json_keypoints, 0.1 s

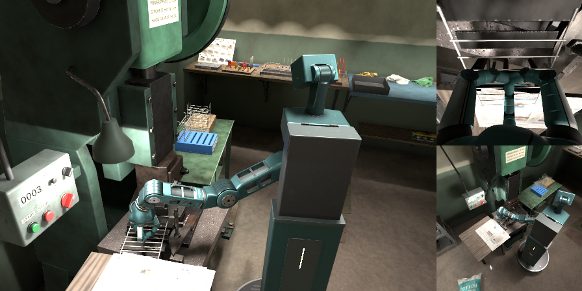R -130 582 870, -7 -3 -100, -44 -90 6, 1, tips 0 -8 136, 7 4 137, -9 5 137. Base. Camera -989 247 1754, 88 7 -47, 9 -100 3
{"arm": {"points": [-120.6, 586.0, 989.5, -124.9, 591.7, 869.2, -134.1, 573.1, 870.5], "thumb": [0.0, -8.0, 136.2], "index": [6.9, 4.0, 136.8], "middle": [-8.8, 5.1, 136.8]}, "base": [0.0, 0.0, 0.000]}

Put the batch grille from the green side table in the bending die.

{"arm": {"points": [-119.4, 586.4, 988.5, -124.0, 591.7, 868.3, -132.8, 573.8, 869.5], "thumb": [0.0, -6.6, 134.6], "index": [2.2, 1.2, 133.0], "middle": [-3.2, 2.3, 133.6]}}
